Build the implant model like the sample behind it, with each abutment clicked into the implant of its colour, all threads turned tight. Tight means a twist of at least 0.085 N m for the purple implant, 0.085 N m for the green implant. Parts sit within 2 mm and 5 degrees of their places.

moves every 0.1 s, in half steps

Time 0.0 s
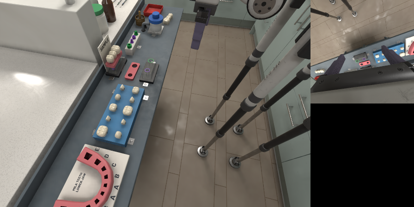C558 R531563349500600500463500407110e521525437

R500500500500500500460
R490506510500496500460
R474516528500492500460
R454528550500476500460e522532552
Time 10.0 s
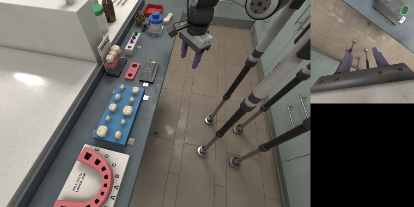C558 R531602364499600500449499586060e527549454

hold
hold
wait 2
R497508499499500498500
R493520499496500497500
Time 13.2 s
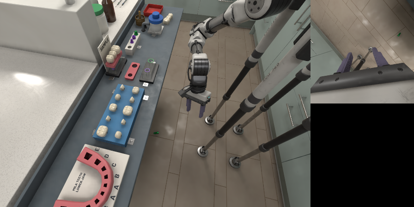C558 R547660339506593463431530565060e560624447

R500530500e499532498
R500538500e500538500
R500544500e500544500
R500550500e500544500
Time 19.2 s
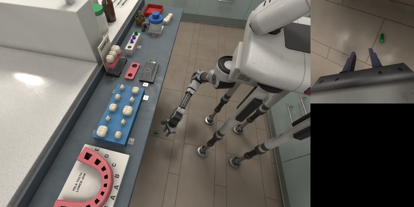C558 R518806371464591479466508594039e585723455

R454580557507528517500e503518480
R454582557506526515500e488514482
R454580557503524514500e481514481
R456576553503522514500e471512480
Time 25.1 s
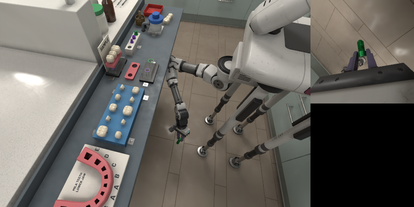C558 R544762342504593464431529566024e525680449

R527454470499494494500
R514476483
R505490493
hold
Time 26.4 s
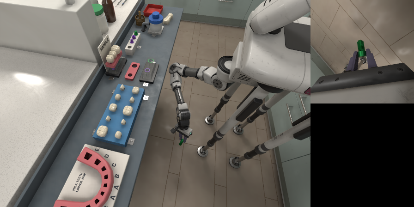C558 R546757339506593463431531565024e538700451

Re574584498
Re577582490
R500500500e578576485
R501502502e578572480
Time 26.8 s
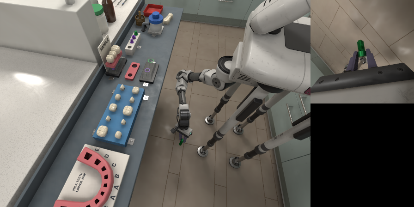C558 R547757339506593463431530565024e553716449

Re573564476
R498500501
Re520516491
hold
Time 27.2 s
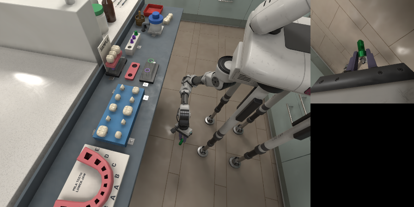C558 R546757339506593464430530565024e563725446

hold
hold
hold
R500494500
R500486500e498486501
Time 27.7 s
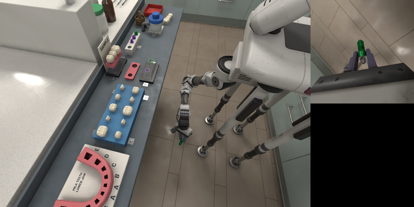C558 R546757339506593464431530565024e563725446

R502478499e500476500
R502472499e501468502
R500466500e501464502
R500458500e501458502
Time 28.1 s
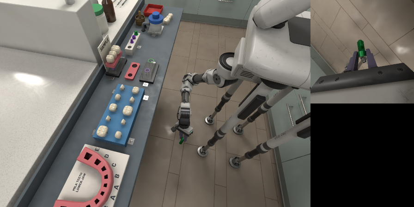C558 R546750339506593463431530565024e563719446

R500452500e500454500
R500448500e497454499
R500444500e496454497
R500446500e497454499
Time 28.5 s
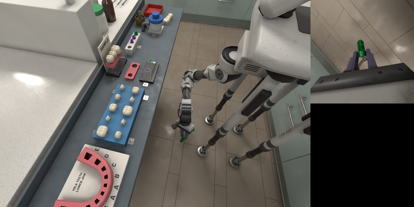C558 R547740339506593464430530565024e563710445

R500452500e500454500
R500454500e500454500
R500454500e500454500
R500454500e500454500
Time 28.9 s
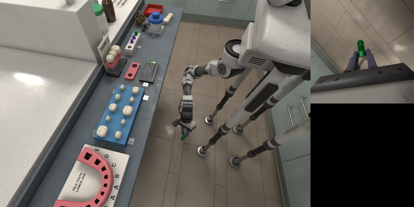C558 R547730339506593464430530565024e562701445

R498456501e501454502
R498456501e501454502
R500454500e500454500
R500454500e500454500
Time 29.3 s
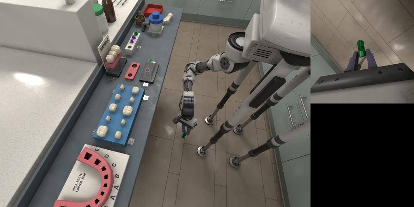C558 R546722339506593464431530565024e562692445

R500456500e500454500
R500454500e500454500
R500454500e500454500
R500454500e500454500
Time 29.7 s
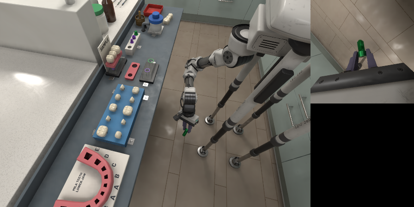C558 R546712339506593464430530565024e562683445

R500454500e500454500
R500454500e500454500
R500456500e500454500
R500454500e500456500
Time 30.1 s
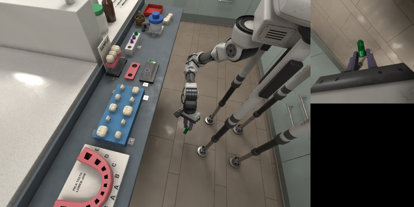C558 R546703339506593464430530565024e562674445

R500454500e500456500
R500456500e500456500
R500460500e501456502
R500456500e500456500
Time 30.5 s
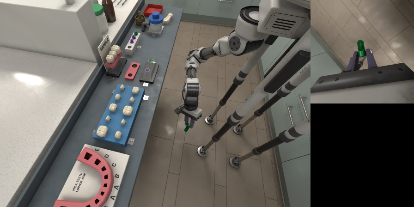C558 R546694339506593464431530565024e562665445

R500456500e500456500
R500454500e500456500
R500458500e501456502
R500456500e500456500
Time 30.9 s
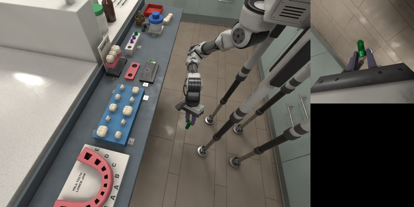C558 R547686339506593464431530565024e562656445

R500456500e500456500
R500454500e500456500
R500456500e500456500
R500456500e500456500
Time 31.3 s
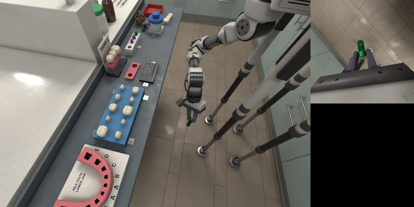C558 R546677339506593464431530565024e562647445

R500458500e500456500
R500456500e500456500
R500456500e500456500
R500454500e500456500
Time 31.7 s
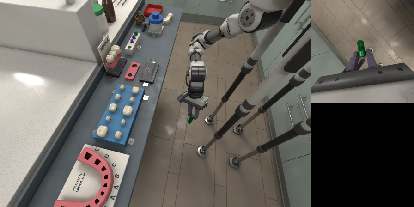C558 R546668339506593464431530565024e562638445

R500458500e503456501
R500464500e504454503
R500472500e504458503
R500478500e501470502
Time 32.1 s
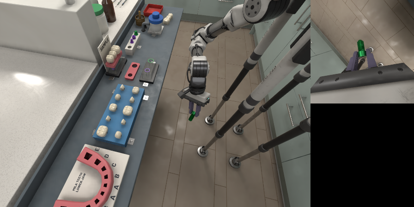C558 R546661339506593464431530565024e563629446

R500486500e500484500
R500492500
hold
hold
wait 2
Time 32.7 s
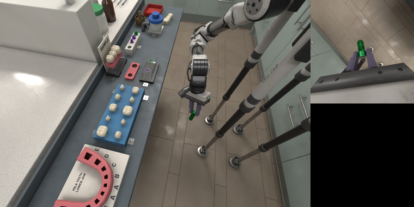C558 R546660339506593464431530565024e563628446

R497492499496502497500e497492506
R489482501493506495500e486480517
R480466502488508491500e475464530
R475446500482512487500e464446538
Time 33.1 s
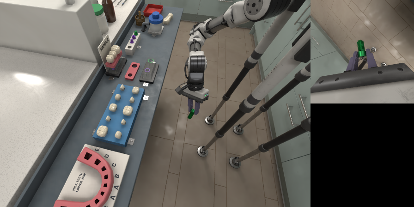C558 R544655339509590458435537566024e560624448

R470424496476516481500e456430545
R467404490472518479500e451416547
R466384484470518478500e449406544
R472368479469518476500e449398539
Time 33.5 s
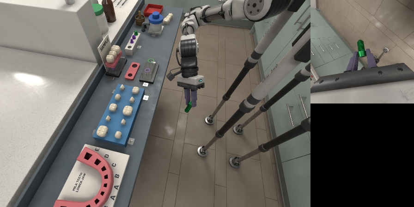C558 R537635337514579441450558565024e551608457

R479360475469518476500e455396534
R486362471470516475500e459400525
R494372472474512478500e466410516
R499390473478510480500e473426510
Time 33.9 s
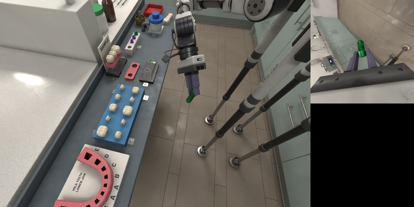C558 R535612332519566427465574558024e542588462

R503416480483506486500e482444505
R504450486491504491500e489470501
R502478495495502496500e497486504
hold
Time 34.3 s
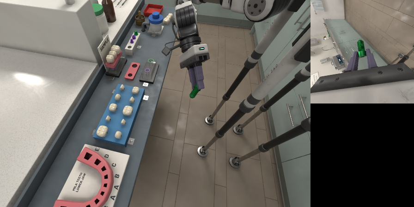C558 R535600329520559422473580553024e539580463

hold
hold
R485500519502506495500
R473500538502512487500
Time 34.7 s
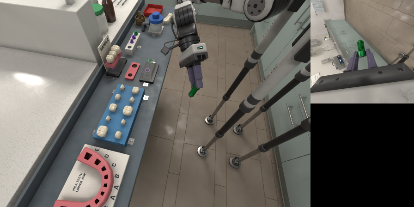C558 R533600331520559421476581554024e540580464

R465500549503520480500
R469500544504524475500
R471500539505526472500e537488526
R472498536504528470500
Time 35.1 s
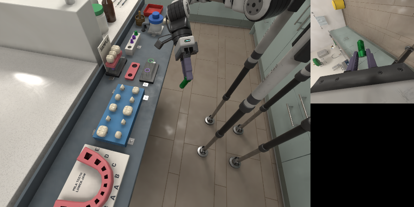C558 R527600340517557420499581558024e549581470

R471500539504528470500
R473500538506528469500
R473500538507526471500
R473498538505528472500e530478518
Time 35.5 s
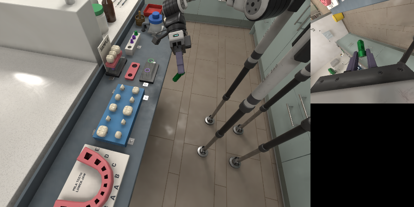C558 R522600347513558419527576559024e556578474

R473500538505528472500e530478518
R473500538504528470500e526476513
R472500536504526470500
R471500539504528470500
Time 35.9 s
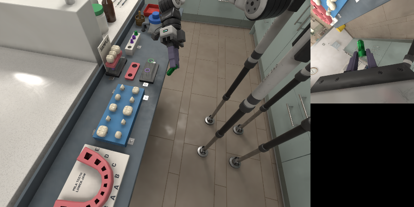C558 R516600355509558419553566553024e561574477

R473500538505528472500
R473500538505528472500
R473500538505528472500e519472510
R473502538504528470500e519470510
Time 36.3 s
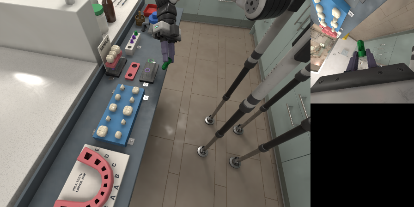C558 R511600362505559420574552543024e566570479

R473502538504526470500e513468507
R473500538504526470500
R471500539507528471500
R473500538505528472500
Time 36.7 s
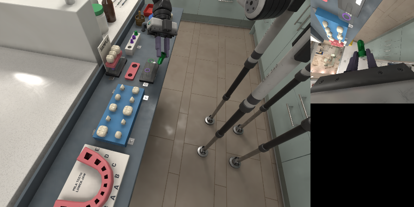C558 R505600370502562421590534528024e568564480

R474500539505528472500
R474502539504528470500
R471504539504528470500e505462502
R473506538505526472500e499466498
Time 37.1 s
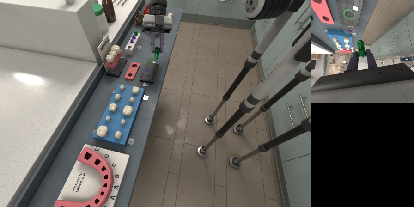C558 R500600378500564423598514511024e570558481

R468514545506526474500e499474498
R465524549505522477500e500488500
R474538539503514485500e497508499
R485544522e498518501
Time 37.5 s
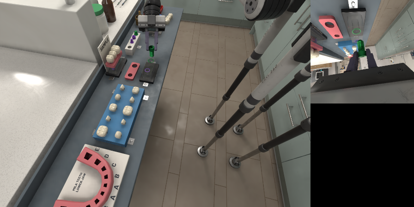C558 R494606386499566425600500498024e570556481

R493530508e498516501
R497514504e497504499
hold
hold
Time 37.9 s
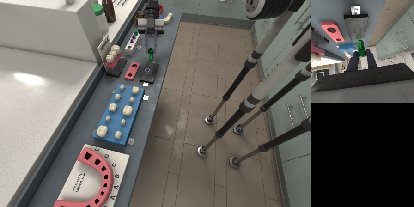C558 R493609387499566425600500498024e569558481

hold
hold
R500506504
R499514507
R498522505497502499500
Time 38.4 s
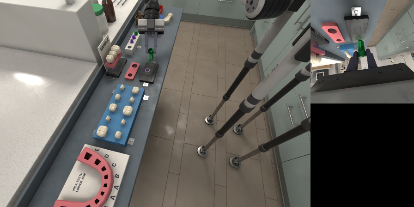C558 R493610388499566425600500498024e570559481

R499524503
R498524501
R500524500
R499528503e497510499
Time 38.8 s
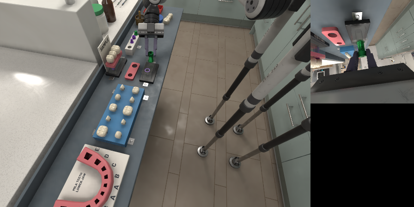C558 R493615388498565424600500498024e570563481

R500524504e497502499
R500514504e497498499
Re500496500
hold
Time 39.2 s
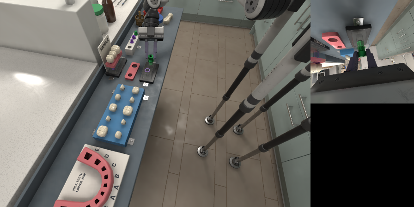C558 R493618388498565424600500498024e569563481

hold
hold
R502500504500498500513
hold
hold
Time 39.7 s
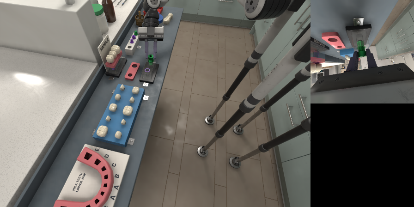C558 R493618388499565424600500498024e569564481

hold
hold
hold
R500488500
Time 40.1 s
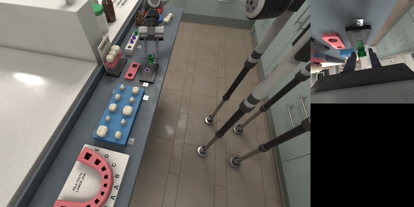C558 R493618388499565424600500498037e569564481

R500468500
R499460503512500500500
R500466504531500499500e475396488
R501478506552500499500
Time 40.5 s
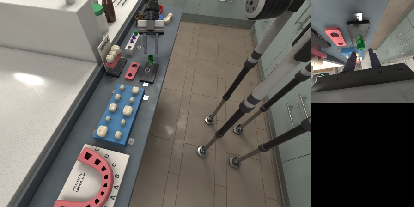C558 R493611389499575433600500498037e568554480

R502484508565500499500
R501490506571500500500e435370440
R501496502574500498500e422414436
R499506498568500499500e416458438
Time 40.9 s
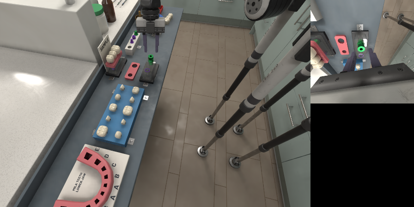C558 R494609390500597476600500498037e555529469

R496512497559500500500e418488445
R499512498541502500500e437504459
R500508500521502500500
R501504502
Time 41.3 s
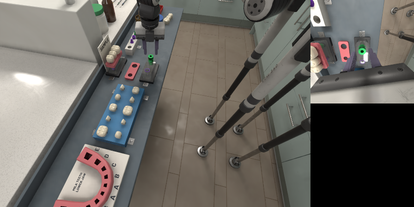C558 R493611390499600500600501498037e543527461

hold
hold
R499502498500462500500e494544515
R499504498500424500500
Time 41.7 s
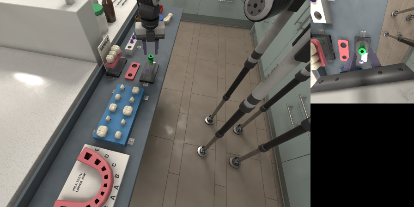C558 R493611389500600500599500513037e543530462

R499506498500400500500
R500504500500398500500e496526505
R501504497500398500500
R500504500500398500500e496518502
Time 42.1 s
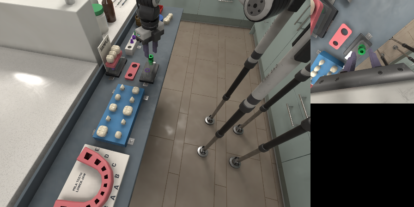C558 R493612389500600500567500574037e542538464

R499504498500398500500
R498504501501398502500e496518502
R499504498501398502500
R500504500500398500500e496518500
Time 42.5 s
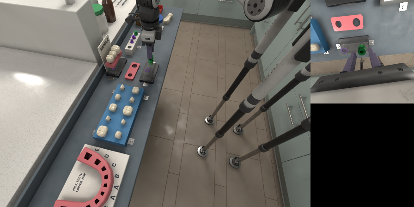C558 R493613389500600500512500599037e541542465

R499506498500400500500
R500508500500408500500e498512501
R500516500500440500500
R500520500
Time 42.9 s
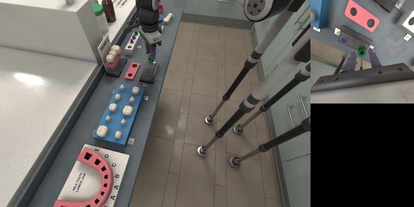C558 R493615389500600500453500588037e541545465

R499516498
R500508500
R500502500
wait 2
R500500500500500500480
hold
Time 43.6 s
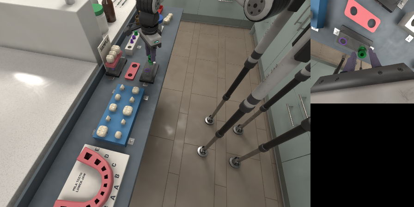C558 R493617389500600500453500588037e540547465

hold
hold
hold
hold
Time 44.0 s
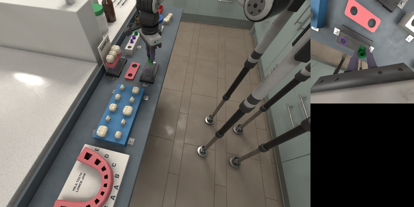C558 R493617389500600500453500588023e540547465

R500500500500522500500
R500500500500564500500
R500500500500598500490e501484497
R500500500500612500500
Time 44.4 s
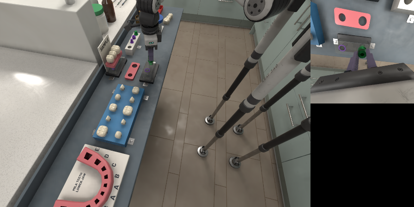C558 R493617389500600500498500600022e540546465

R500500500500612500500
R500500500500614500500e501484497
R500500500500614500500
R500502500500614500500e500482496
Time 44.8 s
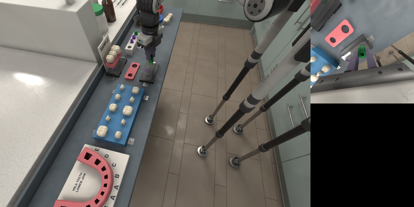C558 R493617389500600500569500573022e540543465

R500502500500612500500
R500502500499612498500e500482496
R500502500499614498500
R500502500500614500500e499484494
